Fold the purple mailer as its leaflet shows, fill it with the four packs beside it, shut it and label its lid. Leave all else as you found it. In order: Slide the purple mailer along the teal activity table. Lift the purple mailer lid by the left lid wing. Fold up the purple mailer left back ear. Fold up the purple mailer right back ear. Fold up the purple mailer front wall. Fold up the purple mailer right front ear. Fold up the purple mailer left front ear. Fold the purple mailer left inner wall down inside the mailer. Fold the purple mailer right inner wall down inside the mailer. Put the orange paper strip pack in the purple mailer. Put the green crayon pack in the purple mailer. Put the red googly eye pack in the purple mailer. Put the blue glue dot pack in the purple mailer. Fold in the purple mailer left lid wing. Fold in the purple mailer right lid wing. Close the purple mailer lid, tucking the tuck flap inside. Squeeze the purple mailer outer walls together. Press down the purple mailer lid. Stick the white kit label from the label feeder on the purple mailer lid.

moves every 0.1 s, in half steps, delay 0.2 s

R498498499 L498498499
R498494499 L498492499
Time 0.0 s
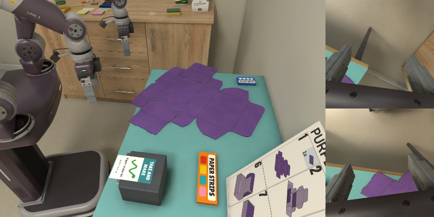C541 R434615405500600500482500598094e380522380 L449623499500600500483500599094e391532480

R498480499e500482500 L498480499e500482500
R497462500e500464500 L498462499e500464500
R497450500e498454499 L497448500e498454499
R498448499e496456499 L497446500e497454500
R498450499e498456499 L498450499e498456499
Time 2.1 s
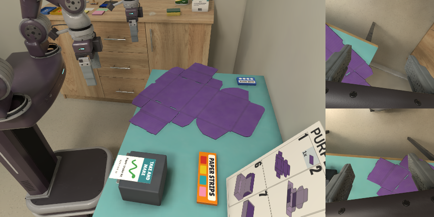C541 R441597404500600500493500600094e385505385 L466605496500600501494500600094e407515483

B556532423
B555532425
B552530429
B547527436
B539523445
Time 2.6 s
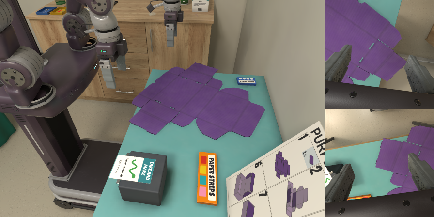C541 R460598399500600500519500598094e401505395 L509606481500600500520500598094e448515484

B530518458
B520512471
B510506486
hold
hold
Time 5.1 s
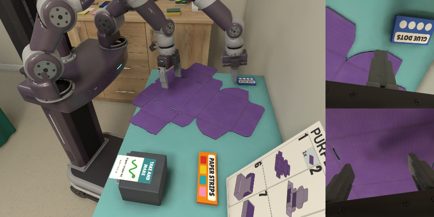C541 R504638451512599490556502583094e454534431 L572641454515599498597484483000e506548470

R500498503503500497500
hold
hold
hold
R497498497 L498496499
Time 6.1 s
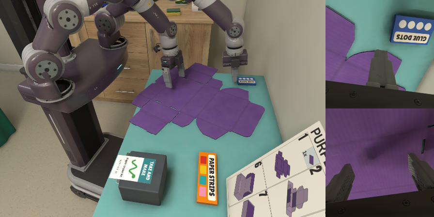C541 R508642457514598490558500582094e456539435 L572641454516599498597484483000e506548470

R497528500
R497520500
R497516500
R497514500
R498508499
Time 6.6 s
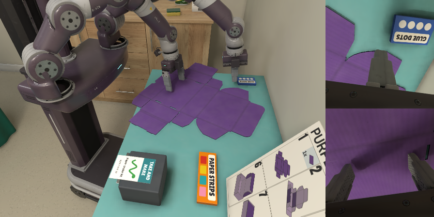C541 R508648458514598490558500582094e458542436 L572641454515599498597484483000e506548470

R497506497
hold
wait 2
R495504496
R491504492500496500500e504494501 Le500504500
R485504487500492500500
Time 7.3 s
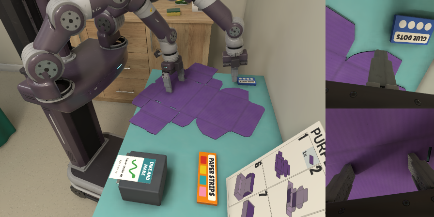C541 R508649458514598490558500582093e458543437 L572641454516599498597484483000e506548470

R480504483500490500500
R477504478500488500500
R475504477500486500500
R475504477500486500500
R474504475500486500500
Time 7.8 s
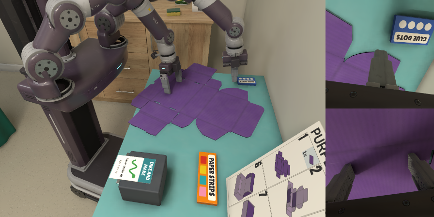C541 R505649455515598491552500585093e457540435 L572641454515599498597484483000e506548470

R471504473500484500500
R469504472500484500500
R469504472499484502500
R472504471500484500500
R472504471500484500500
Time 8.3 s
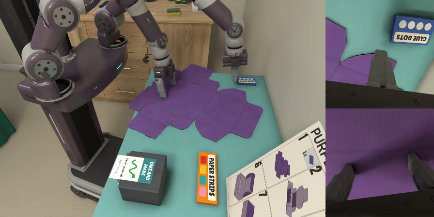C541 R499649450516598493540500592093e455535432 L572641454515599497597484483000e506548470

R472504474499484502500
R474504475500484503500
R475504477500486500500
R477504478500488500500
R480504481500490500500
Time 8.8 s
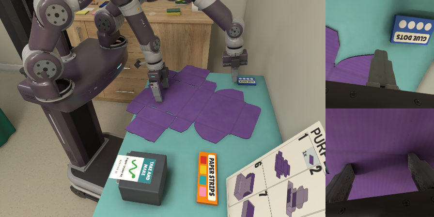C541 R492649443517599496526500596094e452532429 L572641454515599498597484483000e506548470

R484504482500492500500
R491504489500494500500
hold
R497504497
hold
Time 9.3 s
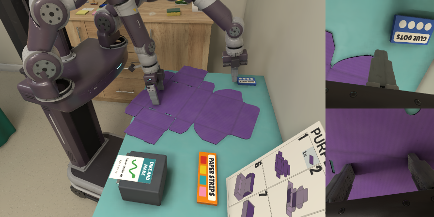C541 R489649439517598497518500598094e451530426 L572641454515599498597484483000e506548470

L492498504499504502500
L460496524502514507500
L426496548505526512500
L409496559506532515500
L409502559506534515500
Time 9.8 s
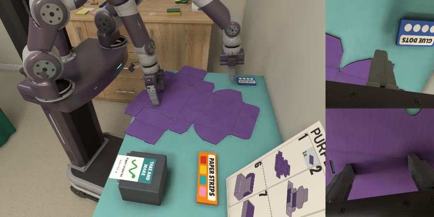C541 R489649439517598497518500598094e451530426 L567641458512599497596488476000e505546471

L420518553504530514500
L436532543505524512500
L461526525504514508500
hold
hold
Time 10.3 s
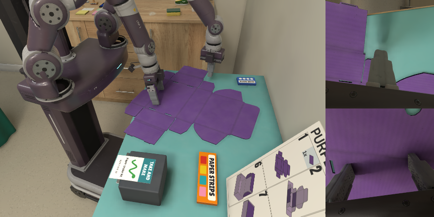C541 R489649439517598497518500598094e451530426 L547646471500600500588499452000e499538478

hold
hold
hold
L497498497
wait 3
L495502496
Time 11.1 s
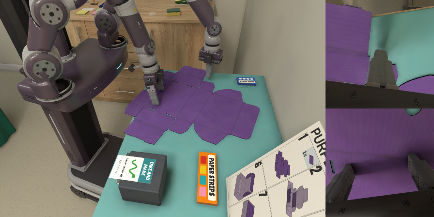C541 R489649439517598497518500598094e451530426 L547646471500600500587500451000e499538478

L492506494
L494512495
L497516497
L498518499
L498516499
L498508499
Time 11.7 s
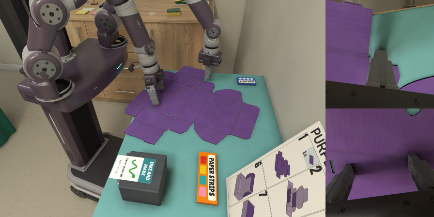C541 R489649439517598497518500598094e451530426 L546649470500600500587500451000e500539477

L498502499
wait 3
L497500497
R498502499 L490500497
L483500496
R497502495500498500500 L478500498500498500500
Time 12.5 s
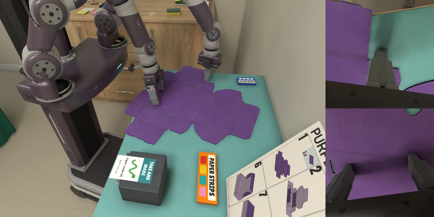C541 R488649439517598497518500598094e451530426 L546651470500600500587500451000e501541477

R494502492500494500500 L479500500500494500500
R492502488500490500500 L478500505500490500500
R492502485500488500500 L474500507500490503500
R490502484500488500500 L472500508500488503500
R490502484500488500500 L471500507500488500500
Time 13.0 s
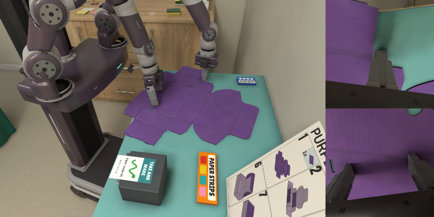C541 R487649438517599498514500599094e451529425 L542651470501600500589499454000e499539477

R491502482501488498500 L468500507500486500500
R491502482501486498500 L467500509500486503500
R491502482500486500500 L465500507500486503500
R491502482500486500500 L466500506502486501500
R491502482501486498500 L466500506502486501500
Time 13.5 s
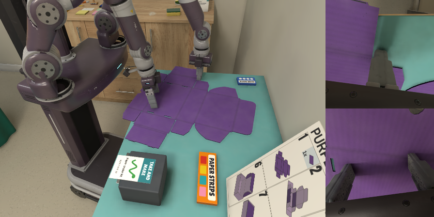C541 R485649434517599500502500600094e451528422 L535650473500600500594500465000e496536478

R493502484501486498500 L466500506499486502500
R492502485501488498500 L468500504499488502500
R494502485501490498500 L472500503500490503500
R495502488501490498500 L473500501502490501500
R495502491500492500500 L476500501502492501500
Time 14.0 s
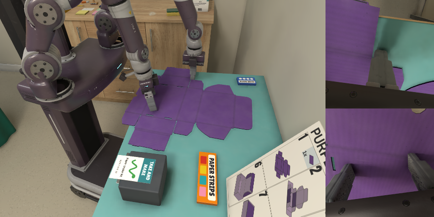C541 R483649429517599501490500600094e450527419 L528650474501600500597499477000e493533479

L484500500
L493500499500498503500
R501502498e498504499 Le508498499
R501502498501500498500
hold
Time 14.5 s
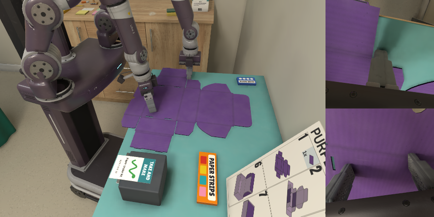C541 R482649428517599502485500599094e450527418 L525650475500600500598500482000e491532479

hold
R501496498 L496494499
R501488498 L496488499
R501474498 L498474499
R502464504500504500500 L504464495
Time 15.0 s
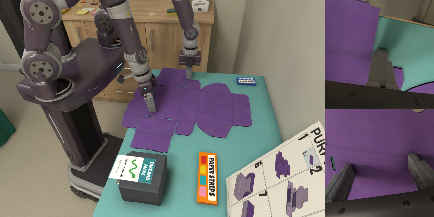C541 R482649427517599502484500599094e450526418 L524650475500600500598500483000e492531479

R509474523500520500500 L537464481500502497500
R518490547500540500500 L574474465498502496500
R524498559500550500500 L591486456498502496500
R523498556500548500500 L594490453498502496500
R513498534500530500500 L592494452498502493500
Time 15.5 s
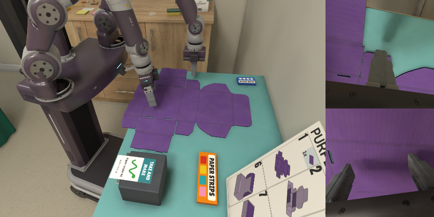C541 R484643432517599500499500600094e449523421 L532643471501600500598499482000e491529478

L594498450498502493500
R497498500501500498500 L592500449498502493500
L591502451498502493500
L584510456498502493500
L572518461498502493500
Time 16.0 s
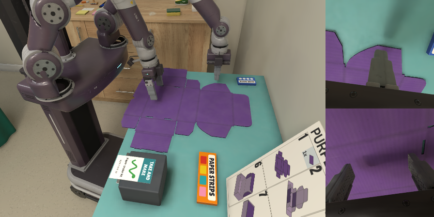C541 R487643440516599496522500598094e449525426 L557642459504600499598495480000e502541472

L543514476499502494500
L516504490
hold
hold
R497504500 L499502504
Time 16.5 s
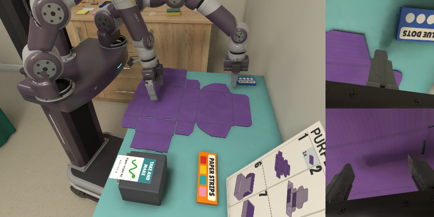C541 R487643440517599496521500598094e449525426 L572645451508600499597492478000e509554468

R497512500500498500500 L499506507500498500500
R497518500 L499514507
R496520499 L499518502
R497522497 L497520500
R498522499 L497520500
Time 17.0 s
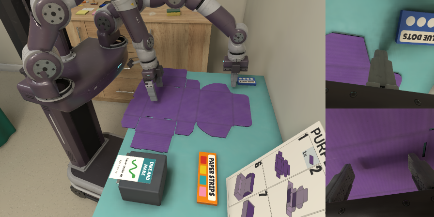C541 R487645440517599496521500598094e450527427 L572647453508600498597492479000e509555468

L497512500
R497506500 L498504499
hold
hold
R497508500 L498502499
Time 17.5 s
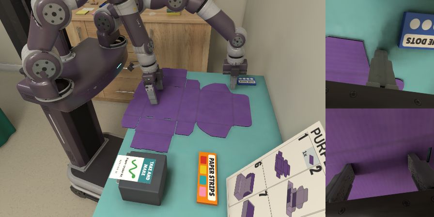C541 R487649440517598496521500598094e451529428 L572650453508600499597492479000e510557468

R498512499 L497500500
R498516499
R498518499
L497500500
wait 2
L494500501
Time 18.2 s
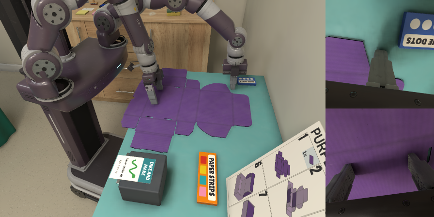C541 R487649440517599496521500598094e452529428 L572650453508600499597491479000e510557468

L490500502
L487500503
L487500503
L487500503
L489500501
hold
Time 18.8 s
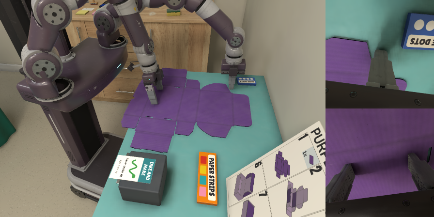C541 R487649440517599496521500598094e452529428 L570650453509600498597491479000e509555468

hold
L492498501
L490496502
L490492502
R498518499 L490490499
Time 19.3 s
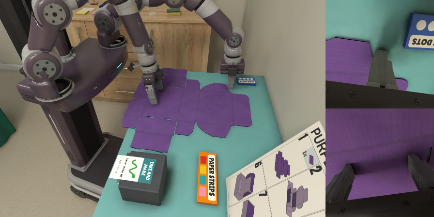C541 R487649440517599497520500598094e451529428 L569650453509600498597491479000e508554468

L490486499
L489484501
L487480500
L486478501
L484474500
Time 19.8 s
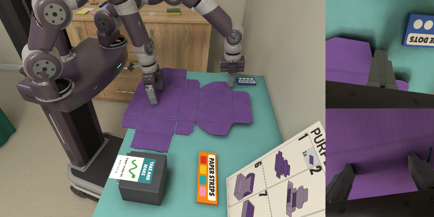C541 R487649440517599497520500598094e451529428 L569647453510600498597490480000e507552469

L480470502
L476464504
L473460504
L466460506
L462462505
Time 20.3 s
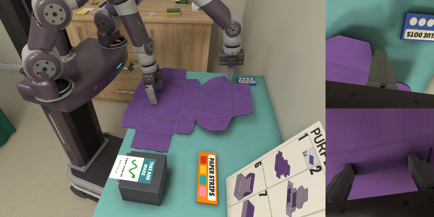C541 R487649440517599497520500598094e451529428 L567639454510599498597490480000e505545469

L462472505
L471480504
L490482499
L505484497
L515492494
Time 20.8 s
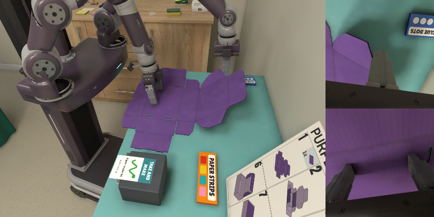C541 R487649440517599497520500598094e452529428 L561630455510599498597490480000e499536471

L516504493499500502540
L508518496500500503540
L497534500502500507540
L485546503503500513540
L478552505503500513540
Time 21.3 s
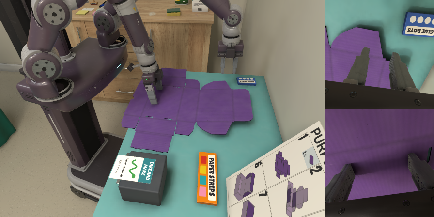C541 R487649440517599497520500598094e451529428 L564631454507600499598493479046e501539470

L476558506503500513518
L478554505503500513500
L487534503
L494512501500500503500
hold
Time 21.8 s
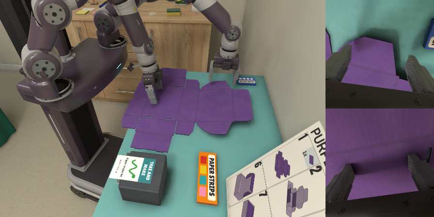C541 R487649440517599497520500598094e452529428 L559645455495600501598505479094e506548469

L500498500
L497500500
L483506504
L468508507
L471484507500498497500
L478452505498498496500
